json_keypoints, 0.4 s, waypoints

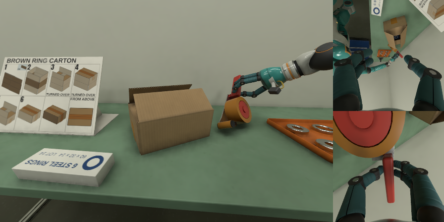R 640 -392 129, 70 46 -54, 2 75 66, 15, tips 0 -17 145, 12 16 146, -12 16 146. L 446 243 399, 10 -66 -74, 99 1 13, 70, tips 0 44 145, 12 -43 146, -12 -43 147. Base. Head -8 22. Camera 200 -13 233, 92 -13 -37, -14 -99 0
{"right": {"points": [555.5, -447.0, 194.0, 639.7, -405.6, 117.1, 640.4, -379.1, 140.3], "thumb": [0.0, -16.5, 144.6], "index": [11.5, 15.7, 146.3], "middle": [-11.5, 16.0, 146.4]}, "left": {"points": [433.6, 322.4, 487.5, 490.7, 243.0, 404.7, 401.4, 242.4, 392.7], "thumb": [0.0, 44.4, 145.4], "index": [11.5, -43.0, 146.5], "middle": [-11.5, -42.6, 146.5]}, "base": [0.0, 0.0, 0.000], "head": [-0.139, 0.384]}

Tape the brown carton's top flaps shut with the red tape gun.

{"right": {"points": [554.5, -447.4, 192.2, 643.1, -402.7, 123.9, 643.7, -387.6, 137.6], "thumb": [0.0, 14.1, 126.9], "index": [11.5, -11.0, 133.2], "middle": [-11.5, -11.0, 133.5]}, "left": {"points": [433.5, 322.4, 487.8, 490.8, 243.0, 404.9, 401.1, 242.4, 392.9], "thumb": [0.0, 44.1, 145.4], "index": [11.5, -43.0, 146.2], "middle": [-11.5, -42.9, 146.6]}, "base": [0.0, -0.1, 0.000]}
